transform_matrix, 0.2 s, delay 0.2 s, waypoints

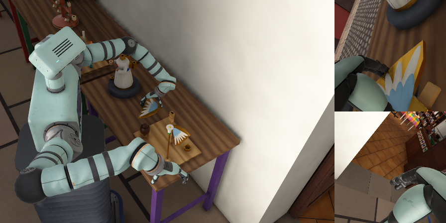R 374 -423 490, 0 0 -100, 100 0 0, 81, tips 13 -10 103, 18 89 104, 3 90 105. L 425 325 61, 5 -13 -99, 95 -31 9, 81, tips 12 16 101, 18 -91 103, 4 -92 104. Base. Camera 221 -992 1433, 15 67 -73, 99 -15 6
right matrix: -0.001 1.000 0.002 0.374 1.000 0.001 0.002 -0.423 0.002 0.002 -1.000 0.490; gripper: 0.081; thumb: 0.013 -0.010 0.103; index: 0.018 0.089 0.104; middle: 0.003 0.090 0.105
left matrix: 0.319 0.946 0.052 0.425 0.942 -0.311 -0.127 0.325 -0.104 0.089 -0.991 0.061; gripper: 0.081; thumb: 0.012 0.016 0.101; index: 0.018 -0.091 0.103; middle: 0.004 -0.092 0.104
base: 0.000 0.000 0.000

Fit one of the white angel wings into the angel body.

right matrix: 0.000 1.000 -0.002 0.374 1.000 0.000 0.002 -0.424 0.002 -0.002 -1.000 0.490
left matrix: 0.225 0.939 0.261 0.421 0.932 -0.129 -0.339 0.309 -0.285 0.319 -0.904 0.102; thumb: 0.012 0.002 0.104; index: 0.017 -0.077 0.107; middle: 0.003 -0.083 0.106
base: 0.001 0.000 0.000
